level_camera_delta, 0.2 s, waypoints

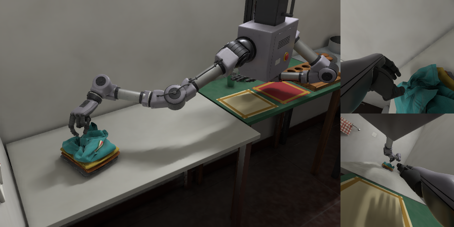R 412 841 1621, -47 80 -38, -76 -59 -29, 29, tips 55 104 74, 30 143 97, 5 154 102, -20 144 98, -44 122 85. L -388 749 1090, -4 92 -38, 66 31 68, 28, tips 15 -26 124, 22 -68 125, 5 -69 125, -11 -40 66, -27 -37 59. Base. Camera 1703, -1 52 85, 100 2 0

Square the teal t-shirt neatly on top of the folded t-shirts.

R500500500500500500499i500500500m500500500r500499500l500500500 L503503502502501499495t500494499i500501500m500503499r500500499l500500500 B500500500
